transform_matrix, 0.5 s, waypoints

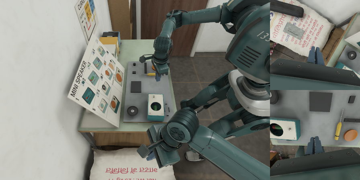R 431 -31 925, 0 0 -100, 28 -96 0, 4. L 488 369 972, 33 10 -94, 31 -95 0, 4. Base. Camera 517 496 1489, 5 -62 -78, -100 -4 -3
right matrix: 0.961 0.276 -0.001 0.431 0.276 -0.961 -0.003 -0.031 -0.002 0.003 -1.000 0.925; gripper: 0.004
left matrix: 0.892 0.307 0.331 0.488 0.289 -0.952 0.104 0.369 0.347 0.003 -0.938 0.972; gripper: 0.004
base: 0.000 0.000 0.000

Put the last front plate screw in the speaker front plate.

right matrix: 0.952 0.306 -0.002 0.410 0.306 -0.952 0.002 0.051 -0.001 -0.003 -1.000 0.917; gripper: 0.000
left matrix: 0.893 0.305 0.330 0.488 0.288 -0.952 0.102 0.369 0.346 0.004 -0.938 0.972; gripper: 0.007
